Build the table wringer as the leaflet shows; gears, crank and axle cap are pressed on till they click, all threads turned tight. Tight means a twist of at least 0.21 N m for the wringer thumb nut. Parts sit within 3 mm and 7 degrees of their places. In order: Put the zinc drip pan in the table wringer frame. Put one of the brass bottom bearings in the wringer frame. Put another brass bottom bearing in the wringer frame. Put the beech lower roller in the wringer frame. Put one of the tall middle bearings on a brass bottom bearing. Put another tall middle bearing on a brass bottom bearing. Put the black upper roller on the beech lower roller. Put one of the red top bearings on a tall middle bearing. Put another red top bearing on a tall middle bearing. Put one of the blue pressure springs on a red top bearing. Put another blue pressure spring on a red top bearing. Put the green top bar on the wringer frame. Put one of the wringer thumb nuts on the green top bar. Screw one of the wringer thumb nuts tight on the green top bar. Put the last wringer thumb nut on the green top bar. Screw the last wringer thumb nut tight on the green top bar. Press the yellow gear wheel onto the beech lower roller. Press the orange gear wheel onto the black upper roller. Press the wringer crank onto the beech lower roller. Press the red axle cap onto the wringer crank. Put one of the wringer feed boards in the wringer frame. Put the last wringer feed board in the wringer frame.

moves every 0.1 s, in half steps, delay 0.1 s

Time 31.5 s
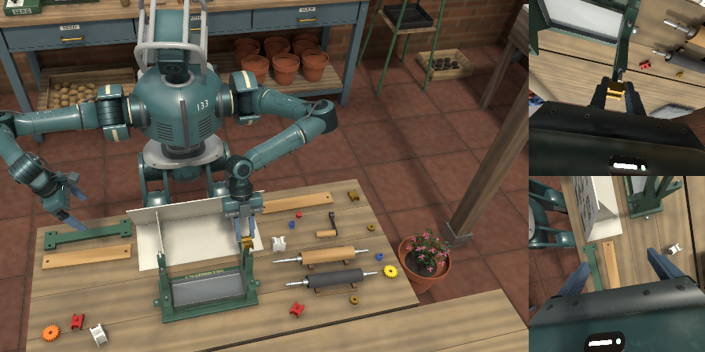C547 R386768459541590510525500403102e319737511 L500785452512588454597500525029e554725522

hold
hold
L502502500
L504506500498502500500
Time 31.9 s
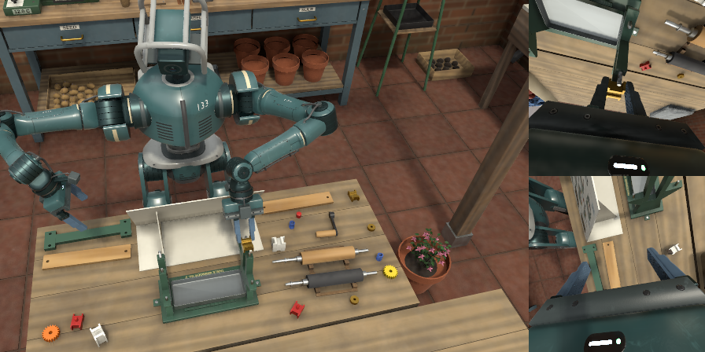C547 R386768459541590510525500403102e319737511 L500786452512588454597500525029e554726522

L504510500496502500500
L504510502
L502510502498500500500
L500510500
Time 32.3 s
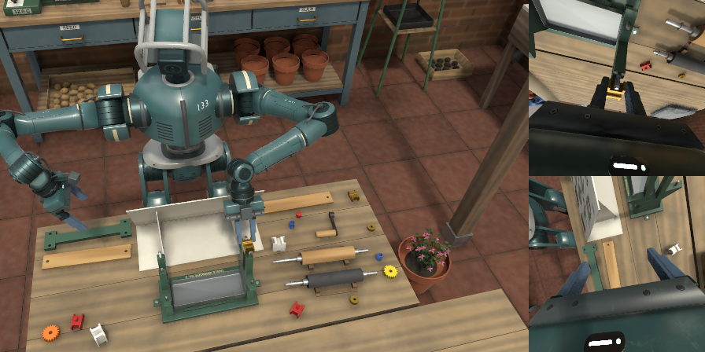C547 R386768459541590510525500403102e319737511 L501788453511587452597500524029e555727522

L500512500
L500512500
L500510500
hold
